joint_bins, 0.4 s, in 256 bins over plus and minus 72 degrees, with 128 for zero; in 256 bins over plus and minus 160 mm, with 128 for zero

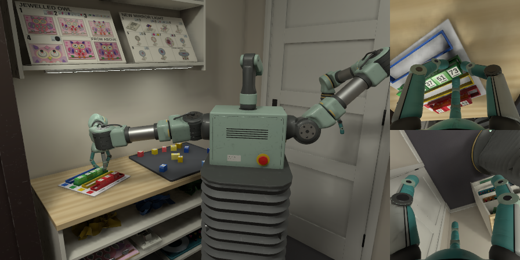R joints -8 133 10 121 -75 81 98, 347 -362 238, 0 0 -100, 0 100 0, 142, tips 0 -82 147, 71 41 147, -71 41 147. L joints 111 110 -106 79 -134 112 -83, 179 735 40, 0 0 -100, 96 -29 0, 31, tips 0 21 145, 21 -10 146, -23 -10 145. Torso joints 289. Base. Camera -1050 -6 584, 95 19 -25, 20 -98 -1

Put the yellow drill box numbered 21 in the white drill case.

128 128 128 128 128 128 128 255 128 128 128 128 128 128 128 128 128 125 118 133 137 129 134 129 79 128 133 129 131 125 129 126 126 129 128 128 128 128
